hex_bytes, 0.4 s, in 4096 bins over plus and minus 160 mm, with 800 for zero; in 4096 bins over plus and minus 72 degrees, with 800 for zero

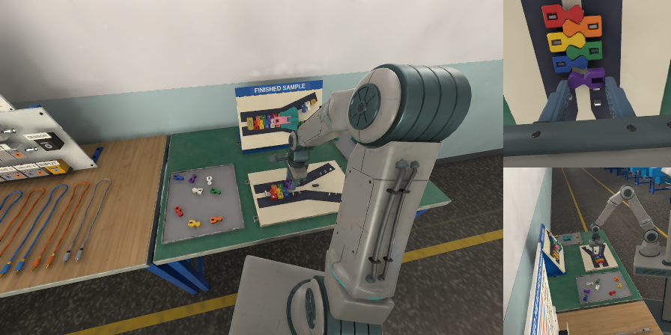R 162 606 451, 0 100 -1, -20 1 98, 43. Base. Head 12 49. Camera 668, 0 75 66, 100 0 0

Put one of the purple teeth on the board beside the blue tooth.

7FD80184D800800800B22800800800800800
